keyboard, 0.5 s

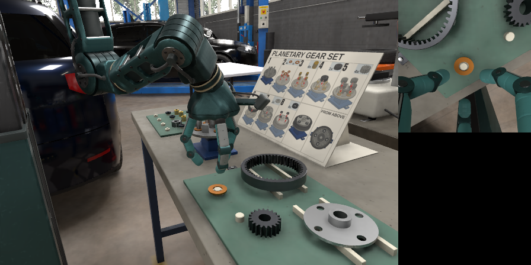R 19 238 521, 0 100 0, -71 0 -70, 49, tips 0 -32 152, 28 16 152, -28 16 153. Base. Camera 318, -2 32 95, 100 5 0

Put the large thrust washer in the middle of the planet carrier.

> d1 f13
